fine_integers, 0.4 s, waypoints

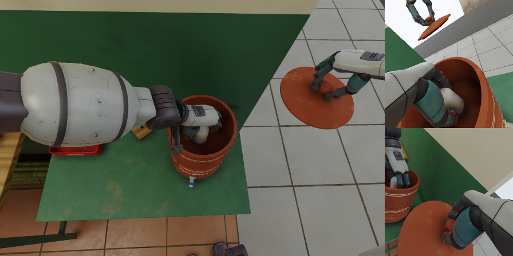R 511 -393 428, 5 2 -100, 91 41 6, 19, tips 21 37 153, 29 77 154, 6 75 154. L 544 -40 270, 4 -2 -100, -14 99 -2, 58, tips 22 -19 153, 30 -97 155, 6 -97 155. Camera 286 99 925, 39 -16 -91, -29 -95 4
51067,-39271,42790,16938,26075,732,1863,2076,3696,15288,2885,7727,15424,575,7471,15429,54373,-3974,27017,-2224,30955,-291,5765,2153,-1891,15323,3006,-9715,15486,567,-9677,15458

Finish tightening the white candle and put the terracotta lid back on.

51023,-39130,43150,16983,26012,783,378,2161,5090,14900,2857,6630,15102,626,7043,15247,54384,-3839,27060,-7948,30003,-118,5756,2213,-1837,15321,3003,-9776,15481,595,-9722,15454
